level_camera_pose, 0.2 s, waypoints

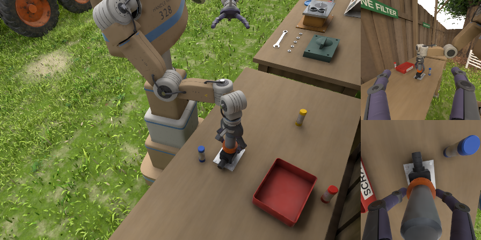R 113 784 555, 1 100 0, -70 1 72, 58, tips 0 -37 146, 0 37 147. L 162 518 999, -13 7 -99, -99 -6 12, 126, tips 0 75 146, 0 -74 147. Base. Camera 1711, -8 74 67, 99 11 0
R528696389501600500430501572058t500500500i500500500 L541629500487507401401494512126t500500500i500500500 B500500500

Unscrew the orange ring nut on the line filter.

R528696389501600500430501572038t500516497i500477495 L541629500487507401401494513126
